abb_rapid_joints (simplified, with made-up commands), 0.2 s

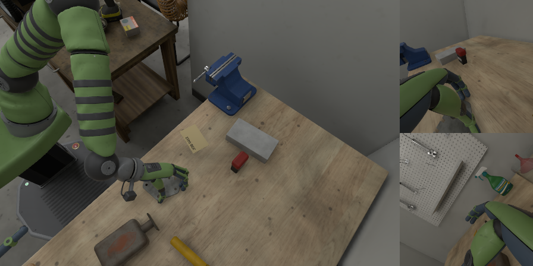R joints -11 26 2 134 -24 -59 81, 601 19 224, 31 95 -2, 95 -31 -2, 118, tips 15 -28 141, 23 110 144, 6 110 144. L joints 28 35 36 116 78 -66 -28, 652 324 19, 33 -7 -94, -27 -96 -2, 63, tips 16 -2 145, 23 -80 144, 6 -80 144. Torso joints 453. Camera 839 259 748, -32 34 -88, 73 68 0
T_ROB_R: MoveAbsJ [-10.7,26.1,1.6,133.8,-23.8,-58.5,81.1], v10, fine, tool0;
T_ROB_R: g_MoveTo 118.1;
T_ROB_R: Set_thumb [15.1,-27.7,140.8];
T_ROB_R: Set_index [23.2,110.2,143.8];
T_ROB_R: Set_middle [6.2,110.4,143.8];
T_ROB_L: MoveAbsJ [28.1,35.3,36.3,115.8,77.9,-66.2,-28.1], v10, fine, tool0;
T_ROB_L: g_MoveTo 63.5;
T_ROB_L: Set_thumb [15.8,-1.5,145.2];
T_ROB_L: Set_index [23.0,-79.8,144.1];
T_ROB_L: Set_middle [6.1,-80.3,143.8];
Set_torso [453.1];

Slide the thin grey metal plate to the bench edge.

T_ROB_L: MoveAbsJ [28.2,30.8,37.1,125.4,78.3,-66.1,-23.5], v300, fine, tool0;
T_ROB_L: g_MoveTo 63.0;
T_ROB_L: Set_thumb [14.8,-1.5,145.2];
T_ROB_L: Set_index [23.1,-79.6,144.1];
T_ROB_L: Set_middle [6.1,-78.2,143.8];
